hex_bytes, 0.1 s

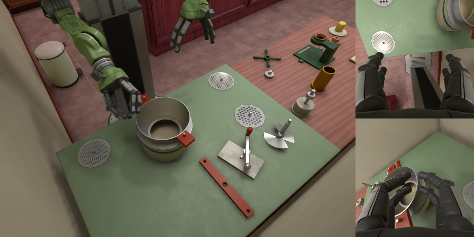R -159 525 426, 49 49 -72, -85 45 -28, 14, tips 18 -15 147, 18 15 146, -18 17 147, -18 -15 146. L 43 472 702, -4 99 -15, -87 -11 -48, 126, tips 18 74 147, 18 -74 147, -18 -74 147, -18 74 147. Base. Camera 707, -2 80 60, 100 3 0

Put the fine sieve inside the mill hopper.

8037FC7FD800800800E3E800800800800800800800800800800800800800800800800800800000800800800800800800800800800800800800800800800
